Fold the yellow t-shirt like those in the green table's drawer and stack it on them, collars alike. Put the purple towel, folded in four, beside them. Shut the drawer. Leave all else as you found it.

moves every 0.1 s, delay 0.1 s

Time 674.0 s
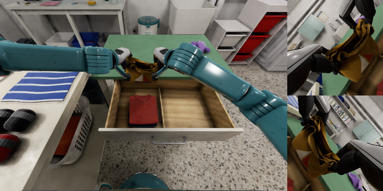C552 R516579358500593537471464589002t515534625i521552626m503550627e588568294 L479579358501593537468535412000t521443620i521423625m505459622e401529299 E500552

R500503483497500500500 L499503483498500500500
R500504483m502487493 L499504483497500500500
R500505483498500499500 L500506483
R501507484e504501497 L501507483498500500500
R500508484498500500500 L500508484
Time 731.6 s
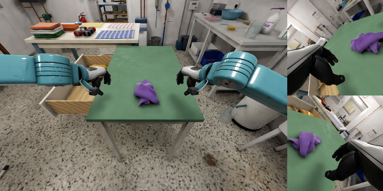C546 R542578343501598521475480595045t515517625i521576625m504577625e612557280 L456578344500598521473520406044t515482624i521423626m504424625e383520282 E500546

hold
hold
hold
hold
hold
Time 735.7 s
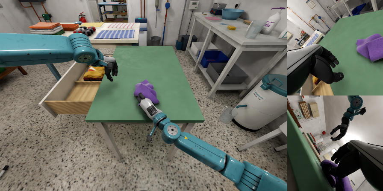C546 R497608351474550583450420533022t515529624i521565625m504566625e582602263 L461582369502600507478507403028t515475624i521432625m504432625e399521295 E500546

R500500506e498499504
R500500503e498499502
Re499499501
hold
hold
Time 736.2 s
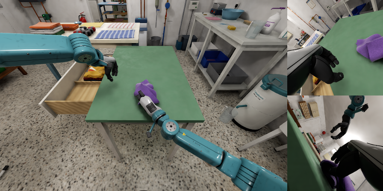C546 R496608353474550583450420533022t515529624i521565625m504566625e581601265 L461582369502600507478507403028t515475624i521432625m504432625e399521295 E500546

hold
R500501499t500505500i500495500m500496500
R500502498
R501502499i500495500m500496500
R501502499501500500500t500504500i500495500m500496500
R501502499t500504500i500495500m500496500
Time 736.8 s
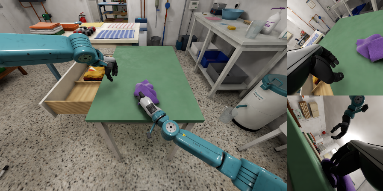C546 R497609353474550583450420533012t515534624i521560626m504561625e581602263 L461582369502600507478507403028t515475624i521432625m504432625e400521295 E500546

R501502499t500504500i500495500m500496500
Rt500504500i500494500m500496500
Rt500504500i500494500m500496500
Rt500505500i500493499m500496500
Rt500506499i500492498m500495500
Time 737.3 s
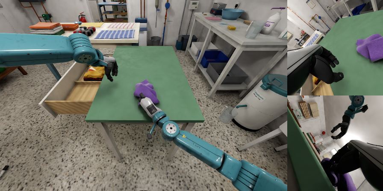C546 R497610353474550583450420533002t515537625i522554627m504555625e581602263 L461582369502600507478507403028t515475624i521432625m504432625e400521295 E500546

Rt500506499i500495498m500495500
Rt500503499i499496499m500495500
Rm500494500
Rt501512496i499492497m500498498
Rt502523492i498485494m500495496
Rt504533486i497479490m501492494
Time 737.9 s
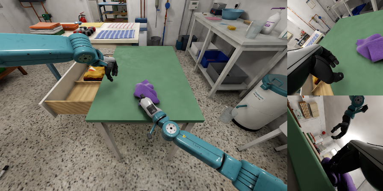C546 R497610353474550583450420533000t514536626i521551626m504550625e581602263 L461582369502600507478507403028t515475624i521432625m504432625e400521295 E500546

Rt504535485i497478490m501491495
hold
hold
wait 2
L506502501
L513504502499500501500
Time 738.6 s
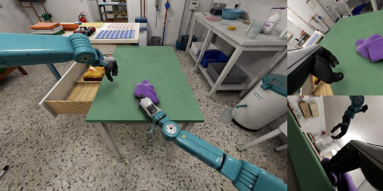C546 R497610353474550583450420533000t514538625i522551626m505550625e581602263 L462582370502600507478507403028t515475624i521432625m504432625e400521296 E500546

L520506503498500501500
L524508503498500500500e522501512
L525508504498499500500e524499511
L526507504
L526508503498500501500
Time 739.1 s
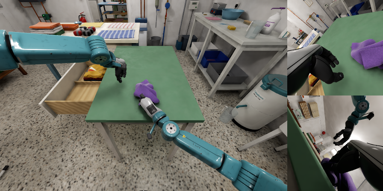C546 R497610353474549583450420533000t514538625i522551626m505550625e581602263 L474586371501600503479504402028t515475624i521432625m504432625e412522301 E500546

L525508504
L525508504498500500500
L525508503
L525510503499500500500
L524511503
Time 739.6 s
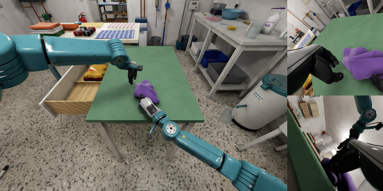C546 R497610353474550583450420533000t514538625i522551626m505550625e581602263 L488591373500600500478500402028t515475624i521432625m504432625e425526306 E500546

L523514501
L520516501e521508504
L513521501
L506523501
L502519500
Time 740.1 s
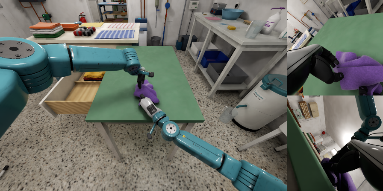C546 R497610353474550583450420533000t514538625i522551626m505550625e581602263 L496601373500600500478500402028t515475624i521432625m504432625e434532307 E500546

L501513500
L500507500
hold
hold
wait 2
L499497500t500496500i500505500m500505500
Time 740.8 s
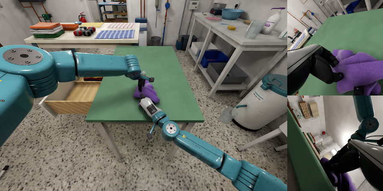C546 R497610353474550583450420533000t514538625i522551626m505550625e581602263 L496604373500600500478500402028t515475624i521432625m504432625e434534308 E500546

L499495500500500501500
L499496499t500496500i500505500m500506500
L499498498t500497500i500505500m500506500
L499499498t500497501i500505500m500506500
L499500498i500505500m500506500
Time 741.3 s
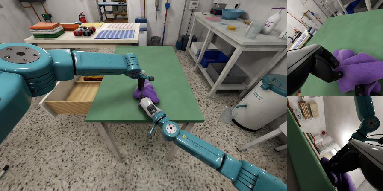C546 R497610353474550583450420533000t514538625i522551626m505550625e581602263 L496602373499600500478500402015t515470624i521440625m504440626e434533308 E500546

L499501497t500496500i500505500m500506500
L500501497t500494500i500505500m500506500
Lt500494500i500506500m500506500
L500500499t500494500i500506500m500506500
Lt500493499i500507499m500506499
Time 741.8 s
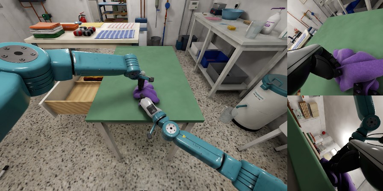C546 R497610353474550583450420533000t514538625i522551626m505550625e581602263 L496603371499600500478500402003t515465625i521446626m504449626e433533307 E500546

Lt500491499i500508498
Lt500489497m500504498
L500501500t501478492i498514494m500507496
Lt503468486i497521491m501511494
Lt503466484i497523489m501512493
Lm501511494
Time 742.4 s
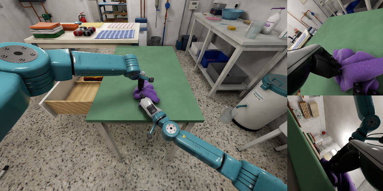C546 R497610353474550583450420533000t514538625i522551626m505550625e581602263 L496603371499600500478500402000t515464626i521449626m505452626e433533307 E500546

hold
hold
Lt503466485
R501498500499501500500 L499497500
R503494499 L497491500501501499500
R505490498498501500500 L494485500502501499500
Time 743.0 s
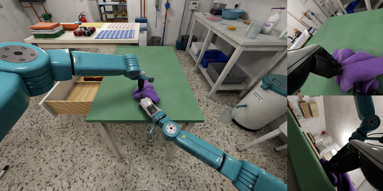C546 R497609352475550583451420534000t514538625i522551626m505550625e582602263 L495602371499600500478500402000t516464626i522449626m507452626e431532307 E500546

R507486497497502501500 L492480500502500499500e489485497
R508484497497502501500 L491477500502500499500
R509484498496502500500 L490478500503500499500
R510483500495503500500 L489480500503500499500
R512482502494504501500 L489481500503500499500
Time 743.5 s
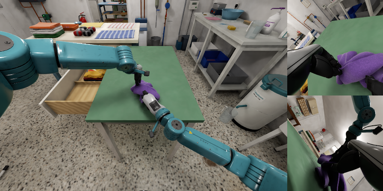C546 R502601351477555580453422540000t514538625i522551626m505550625e588597267 L491591372502600505478505403000t516464626i522449626m507452626e424525306 E500546

R514481503492505501500 L489483500503500500500
R514480504492505501500 L488484500503500500500
R514480505492505501500e511482515 L488486500502500499500
R514480506492505502500 L488486501502500499500
R515481506492505501500 L488486501503500500500e489490494
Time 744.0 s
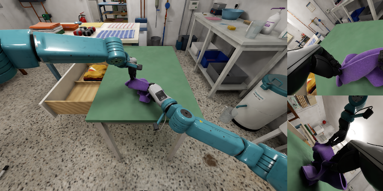C546 R509591353483565574459427555000t514538625i522551626m505550625e594588274 L485582372503599510478511403000t516464626i522449626m507451626e417521303 E500546

R515481506492505501500 L488486501503500500500
R515480506491505501500 L488486500503500499500
R514480507491505502500 L488486500503500499500
R514481507492505501500 L489486500503500499500
R514481508493504501500 L490487500503499500500
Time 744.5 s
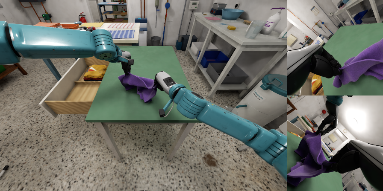C546 R518582356487576564467436569000t514538625i522551626m505550625e597579280 L478575373504599516478517404000t516463626i522449626m507451626e410517300 E500546

R514481510493504501500 L491487500502499500500
R513481512493504501500 L491487501502499499500
R512481512493504501500 L491488501502499499500
R512481512493504501500e501481512 L492489500502499500500
R512481512494504501500 L492488500502499500500
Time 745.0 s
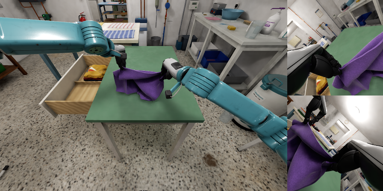C546 R525572361489584554473445579000t513538625i522551626m505550625e598570286 L473568373505598520480521404000t516463626i522449626m507451626e406515297 E500546

R513481512494505501500 L492487500502499500500e494493494
R512481512493505501500 L492488500502499500500e494493494
R513482512493504500500 L491488500502499500500e493495494
R513484511494504500500 L490490501502499500500e493495494
R512489508496504500500 L491494501502499500500
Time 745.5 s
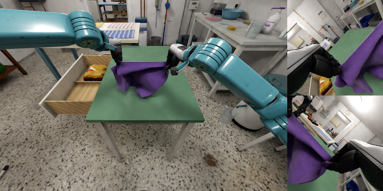C546 R530562367491589544480455587000t513538625i522551626m505552626e596561291 L470560373506597524481525405000t516463625i522448626m507451626e403512294 E500546

R511493505498503500500 L491496502
hold
R508500503
hold
hold
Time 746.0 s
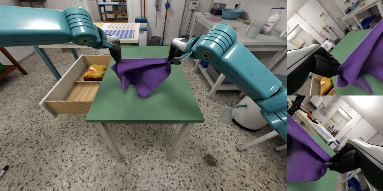C546 R531559368490591541481458589000t512539625i522550626m505553626e596560292 L470559373507596526481526405000t517463625i522447626m507451626e403512294 E500546

R508500502
hold
hold
hold
hold
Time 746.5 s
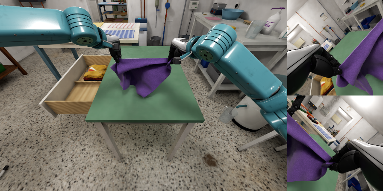C546 R531559368490591541481458589000t512539625i522550626m505553626e596560292 L470559373507596526481526405000t517463625i522447626m507451626e403512294 E500546

hold
hold
hold
hold
hold
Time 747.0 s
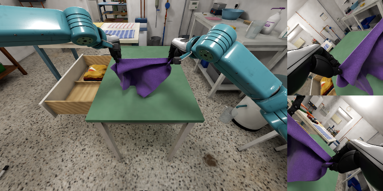C546 R531559368490591541481458589000t512539625i522550626m505553626e596560292 L470559373507596526481526405000t517463625i522447626m507451626e403512294 E500546

hold
hold
hold
R508500503 L493501502
R508496507500504498500 L494497504
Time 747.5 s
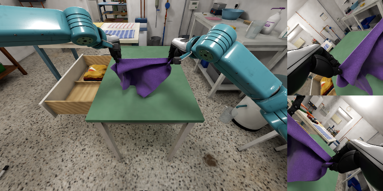C546 R531559368490591541481458589000t512539625i522550626m505553626e596560292 L470559373507596526481526405000t517463625i522447626m507451626e403512294 E500546

R507491511500505498500 L494492507501498501500
R506486516501505498500 L495487510503498502500
R506483519501505498500 L496484513503498502500
R507484522500505499500 L496485517503498501500
R507487525500505499500 L496488520503498501500
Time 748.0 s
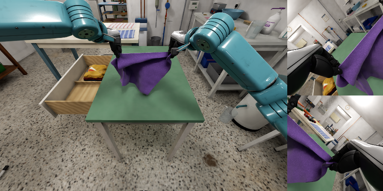C546 R531553375493591541484458589000t512539625i522550626m505552626e590554297 L471553377506595529482530406000t517463625i522447626m507451626e406510295 E500546

R506490527 L495492523503498501500
R507492527501503499500 L494494525503498501500
R507494527501503499500 L494494525503498501500
R507494528 L494494526503498500500e513501505
R507494528501503499500 L494495526503499500500
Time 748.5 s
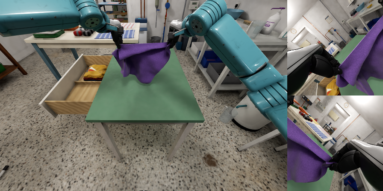C546 R531548388494591541487459590000t512539625i522550626m505552626e582549301 L471548390505594534484534407000t517462625i522447626m507451626e414511299 E500546

R507494528 L493495526503499501500
R507494528501503499500 L493495526503498501500
R508494528 L493495527503498500500
R508494528501503499500 L493495527503498500500
R508495527 L493495525504498501500
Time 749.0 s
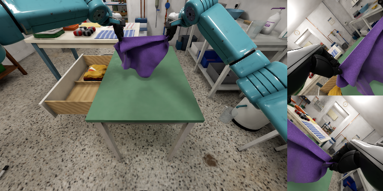C546 R532544402495591541488458590000t512539625i522550626m505552626e571540305 L472544403506592538485539409000t517462625i522447626m507451626e425515303 E500546

R508496522 L493497520
R508498515 L493498514
R508500508 L493499508
L492500503501499501500
hold
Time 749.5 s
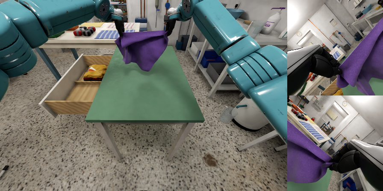C546 R532542410495591542489458590000t512539625i522550626m505552626e564535306 L472542410506591541486541410000t517462625i522447626m507451626e431518305 E500546

hold
L493501502
hold
hold
hold
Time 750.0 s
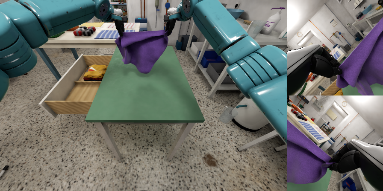C546 R532542410495591542489458590000t512539625i522550626m505552626e564535306 L472542411506591542486542410000t517462625i522447626m507451626e431518305 E500546

hold
hold
hold
hold
hold
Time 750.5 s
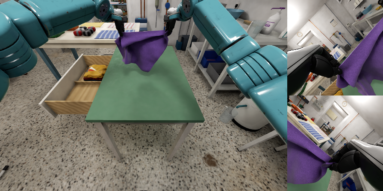C546 R532542410495591542489458590000t512539625i522550626m505552626e564535306 L472542411506591542486542410000t517462625i522447626m507451626e431518305 E500546

hold
hold
hold
hold
hold
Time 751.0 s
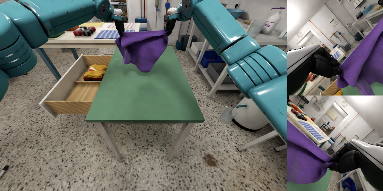C546 R532542410495591542489458590000t512539625i522550626m505552626e564535306 L472542411506591542486542410000t517462625i522447626m507451626e431518305 E500546

hold
R506509502500503498500 L494507502500498502500
R505516503500503497500 L496514503500498503500
R503523503500502496500 L498521503500498504500
R501526502501502495500 L499524502501498504500
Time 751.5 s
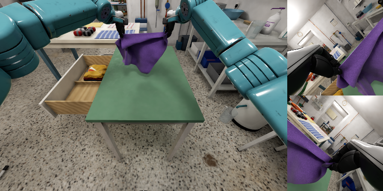C546 R532546410497591542489458590000t512539625i522550626m505552626e564538306 L472546411504591542486542410000t517462625i522447626m507451626e433520305 E500546

R500528498501502496500 L499526498501499503500e494504500
R501527494501502497500e514519498 L499526493501499502500
R502525489 L499524488501499502500
R503525485501501499500 L498524485501500501500
R502524484 L497523484501500500500
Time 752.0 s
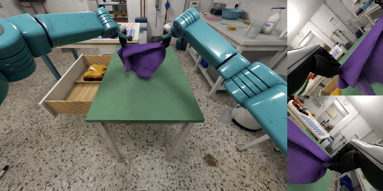C546 R530559407502590543489457590000t511539625i522550626m505552626e570548304 L473559407499590544486543411000t517462625i522447626m507451626e426521305 E500546

R502524484501500499500 L497523483501500500500
R502523483502500499500 L498523483501499501500
R503523483 L498523483501499501500e486505497
R503523482501501500500 L498522482501500500500e487505498
R502522482 L498522482501500500500e486507497
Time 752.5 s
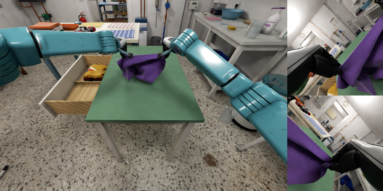C546 R530570398502589546488455588000t511539625i522550626m505552626e579560300 L473570398499589546486545412000t517462625i522447626m507451626e418524304 E500546

R502522482501501499500 L498522482501500500500e488509498
R502522482502500499500 L498522481501500500500
R502522481 L498521481501500500500
R502522481501501500500 L498521481501499500500
R502521481501501500500 L498521482502499501500
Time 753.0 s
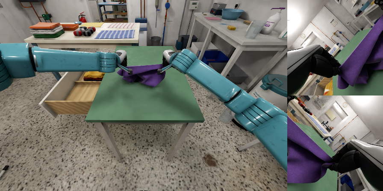C546 R530582388502588548488453587000t511539625i522550626m505552626e585569294 L473581389500588548486548413000t517462625i522447626m507451626e412529303 E500546

R502521481502500499500 L499521481
R502521481 L498520480501500500500e493509498
R502521481501501500500 L498520480501500500500
R501520480501501500500 L498520480501500500500
R501520479502500499500 L498520479502500500500
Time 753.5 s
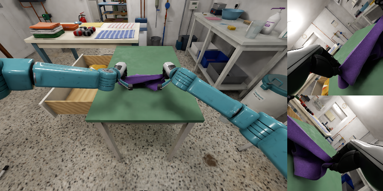C546 R530592378502586550489450586000t511539625i522550626m505552626e589577287 L473591378500586550486550415000t517462625i522447626m507451626e408535302 E500546

R502519478502500499500e510512486 L499519479
R502519478502501500500e510511486 L499519478501499501500
R502519479502501500500 L498519478501499501500
R501519478 L498519479502500500500e497511498
R501518478502500499500 L498519478502500500500
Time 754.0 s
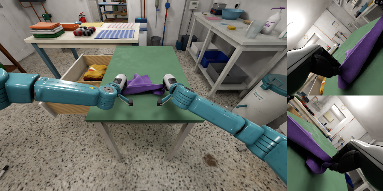C546 R530601366502585553489447584000t511539625i522550626m505552626e593584279 L472601367500585553486553416000t517462625i522447626m507451626e406542300 E500546

R501517478 L499518478502500501500
R501517477502500500500 L499518477502500501500
R501517478503501500500 L499517478502499500500
R501513482503501499500 L499513483502499500500e501510499
R501509488 L499509488
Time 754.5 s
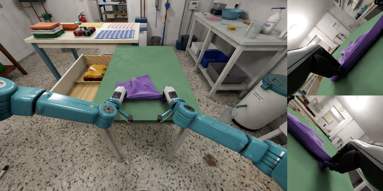C546 R530610355502582556489444582000t511539625i522550626m505552626e596590271 L472609356500582557486556418000t517462625i522447626m507451626e405549300 E500546

R501505494501500500500 L499505494
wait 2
L499502499
Rt507531486 Lt502468485i497523489
R501500498t506521491i498489495m500495496 L499501498t501478490i498514494m498504496
R501498497t504501498i499505500m499508499 L499499497t499498497i499496499m498491499
